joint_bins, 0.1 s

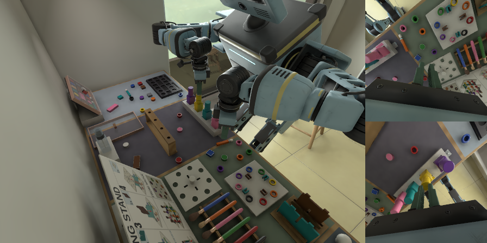R joints 122 25 -84 130 95 -94 130, 339 -63 144, 0 0 -100, -42 -91 0, 12. L joints 147 57 -107 127 -76 86 28, 410 243 172, 0 0 -100, 64 77 0, 12. Torso joints 346. Base. Camera 728 602 666, -30 -67 -68, -90 43 -3

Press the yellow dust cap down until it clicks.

127 128 127 128 127 128 128 28 128 128 128 128 128 128 128 28 128 128 128 128
